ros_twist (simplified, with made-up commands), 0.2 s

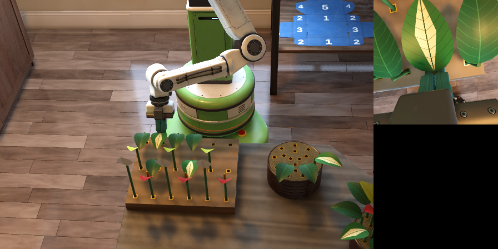R 653 -121 845, 35 0 -94, 0 -100 0, 7. Base. Camera 2089 247 2351, -70 -13 -71, -11 99 -8

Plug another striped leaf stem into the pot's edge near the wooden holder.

twist: {linear: {x: -0.001, y: -0.004, z: 0.082}, angular: {x: 0.00, y: 0.00, z: 0.00}}
gripper: {position: 0.000}
cmd_vel: {linear: {x: 0.000, y: 0.000}, angular: {z: 0.00}}
